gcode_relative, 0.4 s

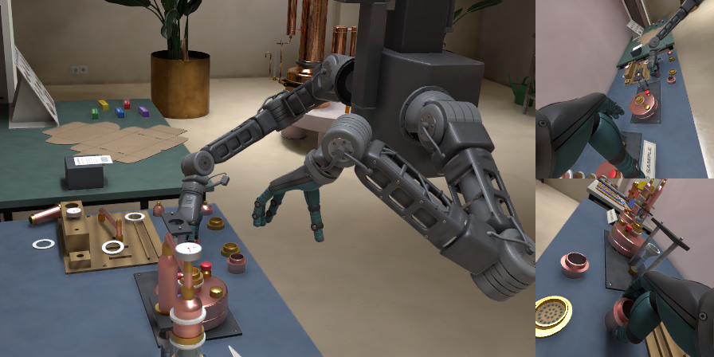R 441 -274 28, 0 0 -100, 50 87 0, 39, tips 15 19 124, 24 73 125, 6 74 125, -10 41 59. L 390 299 332, 0 -1 -100, -58 82 0, 96, tips 15 12 123, 21 -106 124, 4 -106 125, -13 -107 122. Base. Camera 839 1360 851, -33 -88 -35, -94 33 5

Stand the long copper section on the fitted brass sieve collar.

T1 G91 G1 X0.3 Y-0.3 Z15.2 A0.0 B0.0 C0.0 S24.9
T1 M100 (ring) 0.0 1.0 -1.6
